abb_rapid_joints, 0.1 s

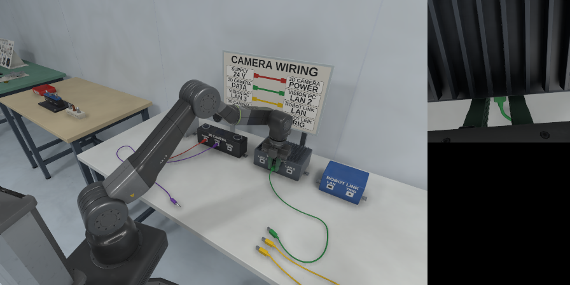R joints 34 62 46 0 73 -18, 588 -432 48, -2 1 -100, -27 -96 0, 22. Torso joints 455. Base. Camera -287 -492 727, 78 30 -54, 35 -94 -2
MoveAbsJ [33.7,61.9,46.3,-0.4,73.1,-17.6], vmax, fine, tool0;
g_MoveTo 21.8;
Set_torso [455.5];
Set_base [0.0,0.0,0.0];

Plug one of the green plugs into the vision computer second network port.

MoveAbsJ [33.9,61.5,47.2,-0.3,72.5,-17.9], vmax, fine, tool0;
g_MoveTo 28.8;
Set_base [0.1,-0.1,0.0];
